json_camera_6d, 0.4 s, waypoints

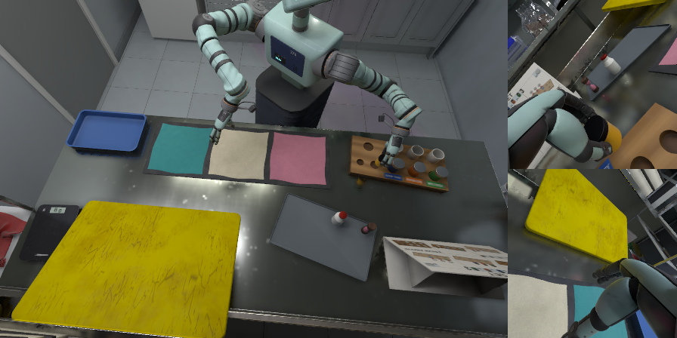R -117 -138 1024, -1 44 90, -68 66 -33, 81, tips 13 -10 103, 18 89 104, 3 90 105. L 533 -40 1069, -6 56 82, 28 -79 55, 32, tips 12 -16 104, 17 -60 105, 3 -60 105. Base. Camera 1055, 1 -44 -90
{"right": {"position": [-0.117, -0.138, 1.024], "rotation": [0.733, 0.616, -0.288, -0.680, 0.655, -0.329], "gripper": 0.081, "thumb": [0.013, -0.010, 0.103], "index": [0.018, 0.089, 0.104], "middle": [0.003, 0.090, 0.105]}, "left": {"position": [0.533, -0.040, 1.069], "rotation": [-0.960, -0.259, 0.109, 0.275, -0.785, 0.555], "gripper": 0.032, "thumb": [0.012, -0.016, 0.104], "index": [0.017, -0.060, 0.105], "middle": [0.003, -0.060, 0.105]}, "base": [0.000, 0.000, 0.000]}

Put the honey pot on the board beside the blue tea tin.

{"right": {"position": [-0.117, -0.137, 1.024], "rotation": [0.733, 0.616, -0.289, -0.680, 0.655, -0.330], "gripper": 0.081, "thumb": [0.013, -0.010, 0.103], "index": [0.018, 0.089, 0.104], "middle": [0.003, 0.090, 0.105]}, "left": {"position": [0.546, -0.046, 1.118], "rotation": [-0.960, -0.261, 0.105, 0.275, -0.789, 0.549], "gripper": 0.017, "thumb": [0.014, -0.028, 0.102], "index": [0.018, -0.053, 0.104], "middle": [0.003, -0.055, 0.104]}, "base": [0.000, 0.000, 0.000]}
